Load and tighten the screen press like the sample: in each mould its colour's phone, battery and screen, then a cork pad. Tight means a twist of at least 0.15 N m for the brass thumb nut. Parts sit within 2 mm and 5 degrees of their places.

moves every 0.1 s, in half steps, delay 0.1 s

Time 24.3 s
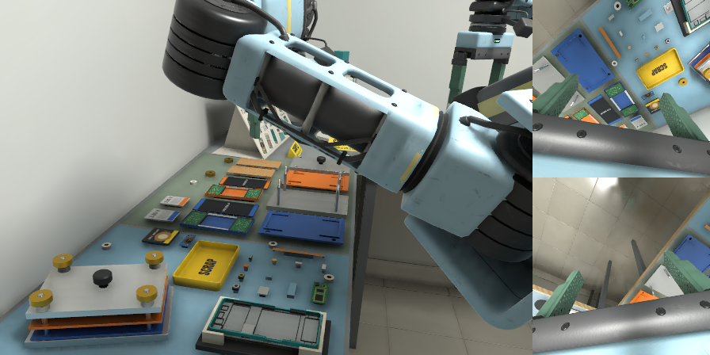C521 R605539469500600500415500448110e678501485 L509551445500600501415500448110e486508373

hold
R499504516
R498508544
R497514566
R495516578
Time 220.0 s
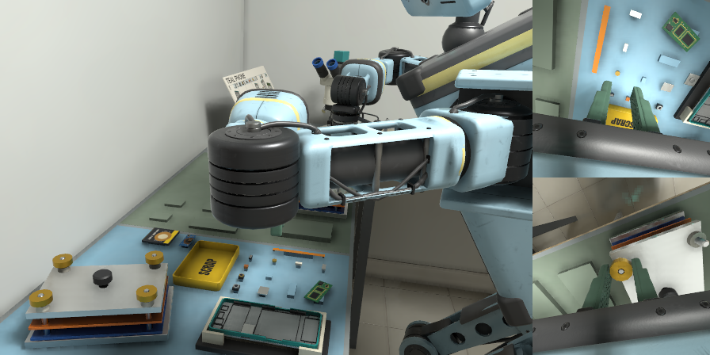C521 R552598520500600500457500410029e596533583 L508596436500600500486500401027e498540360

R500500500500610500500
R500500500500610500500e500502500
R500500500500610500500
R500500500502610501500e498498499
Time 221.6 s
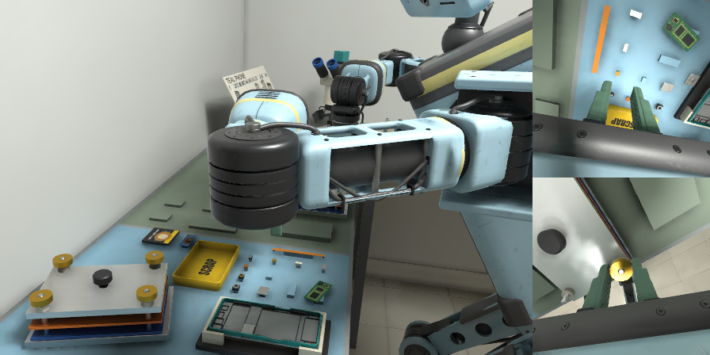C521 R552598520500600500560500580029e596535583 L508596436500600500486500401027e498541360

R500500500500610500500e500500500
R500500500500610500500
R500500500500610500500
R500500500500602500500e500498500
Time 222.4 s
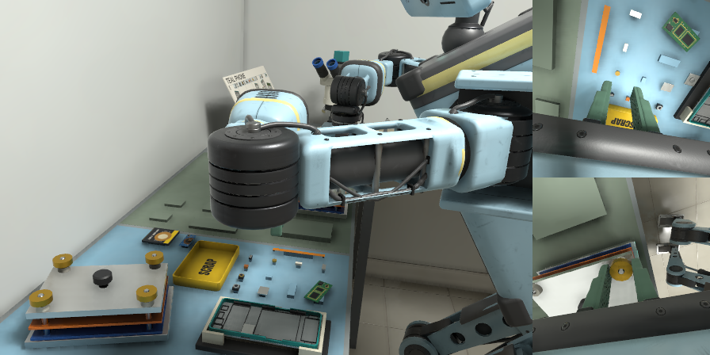C521 R552598520500600500596500471029e596535583 L508596436500600500486500401027e498541360

R500500500499498502510
R500500500499498502509
R500500500500500500500
hold
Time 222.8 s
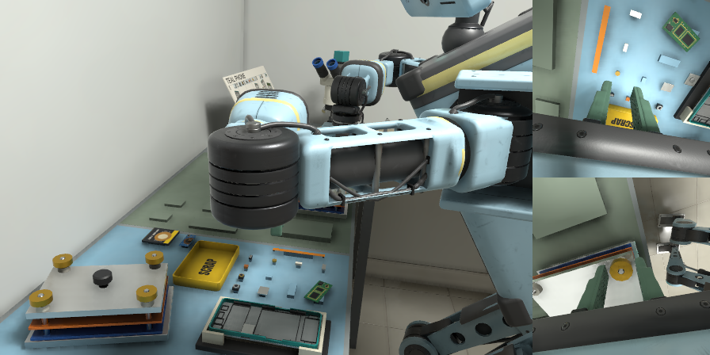C521 R552598520500600500596500472038e596535583 L508596436500600500486500401027e498541360

R500500500500494500500
R500500500500456500500
R500500500500418500500
R500500500500402500500e500496500
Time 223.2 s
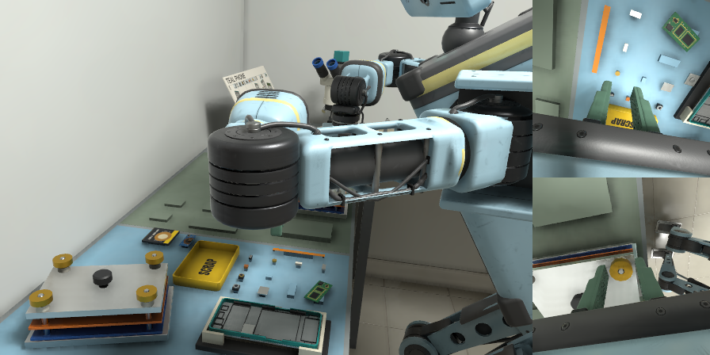C521 R552598520500600500600500503038e596535583 L508596436500600500486500401027e498541360

R500500500500398500500
R500500500500398500500
R500500500500398500500e500496500
R500500500500398500500
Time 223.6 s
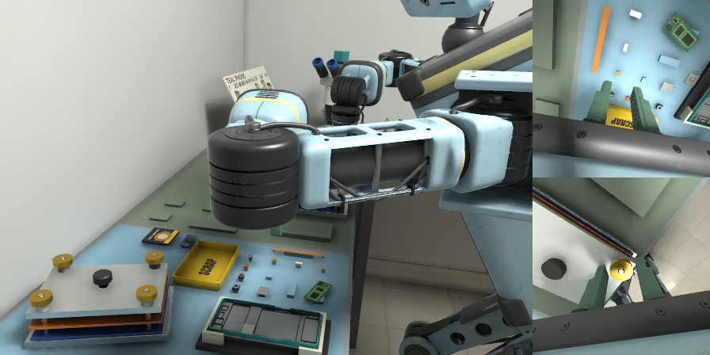C521 R552598520500600500576500565038e596535583 L508596436500600500486500401027e498541360

R500500500501398498500
R500500500501398498500e498496499
R500500500500398500500
R500500500500398500500
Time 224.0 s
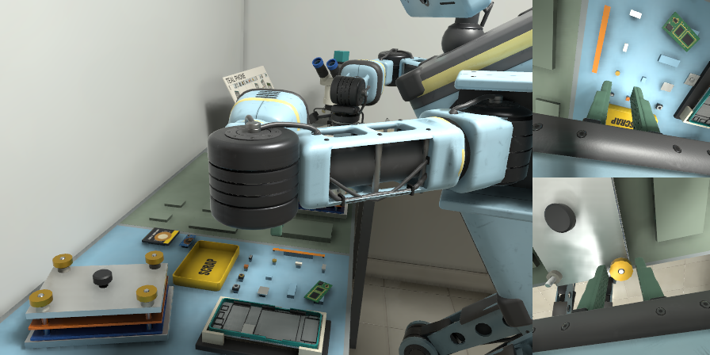C521 R552598520500600500509500600038e596534583 L508595436500600500486500401027e498541360

R500502500498398499500e499498497
R500500500498398499500
R500498500500398500500
R500500500500398500500e497496497
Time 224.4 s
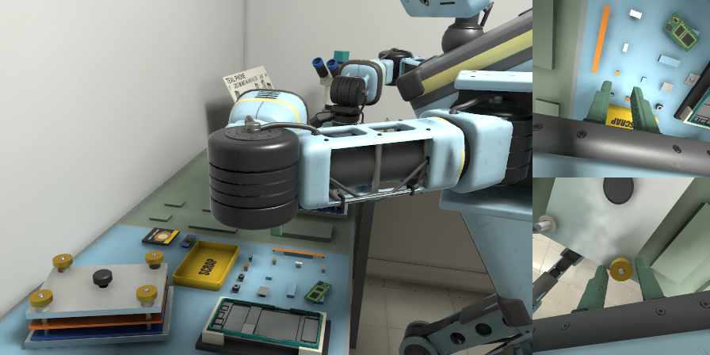C521 R552598520500600500437500577038e596534583 L508596436500600500486500401027e498541360

R500500500500398500500
R500500500500398500500
R500500500500398500500e500498500
R500500500501398498500
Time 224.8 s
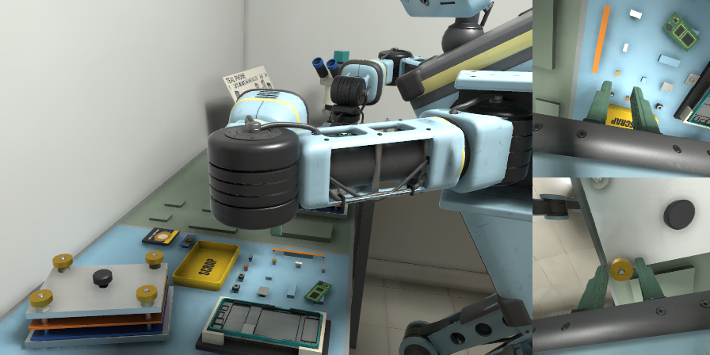C521 R552598520500600500401500511038e596534583 L508596436500600500486500401027e498541360

R500500500501398498500
R500500500500398500500e503496503
R499500502500398500500
R500500500500398500500
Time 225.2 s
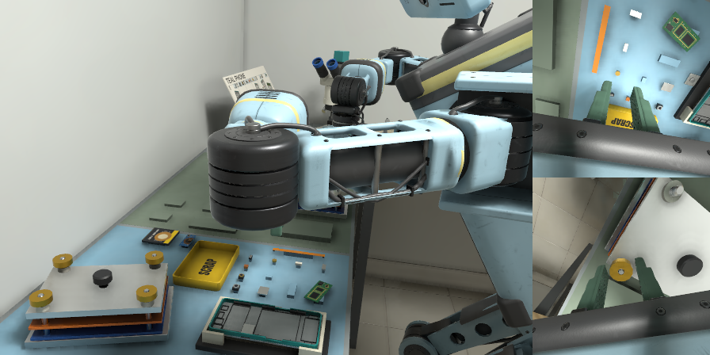C521 R552598520500600500422500438038e596533583 L508596436500600500486500401027e498541360

R500500500498400499500e501496498
R500500500501398498500
R500500500500398500500
R500502500500398500500e499500497
